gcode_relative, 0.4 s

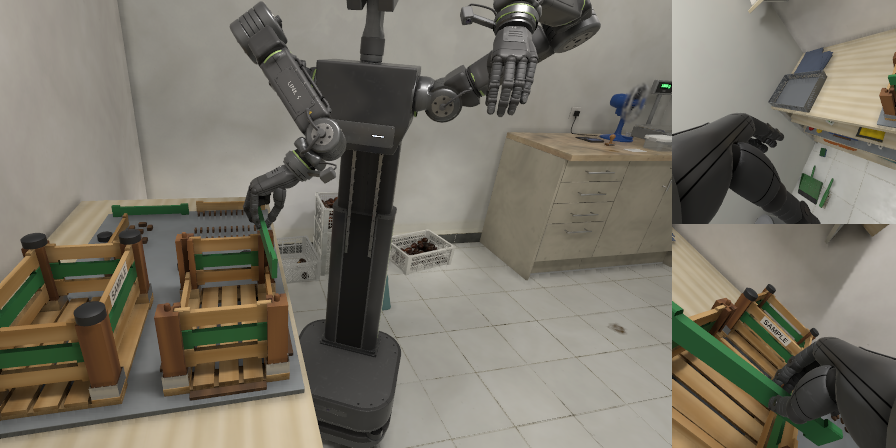R 559 -86 247, 9 -14 -99, 52 -84 16, 4, tips 12 30 104, 20 47 106, 5 47 105, -8 35 48, -18 35 44. L 491 290 499, 0 0 -100, -100 0 0, 81, tips 13 10 103, 18 -89 104, 3 -90 105, -11 -90 102, -24 -88 86. Base. Camera 1182 215 570, -88 -22 -42, -27 96 7

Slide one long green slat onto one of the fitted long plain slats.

T1 G91 G1 X-0.2 Y4.8 Z-15.2 A0.1 B0.3 C-1.3 S0.0
T2 G91 G1 X0.2 Y-0.6 Z0.1
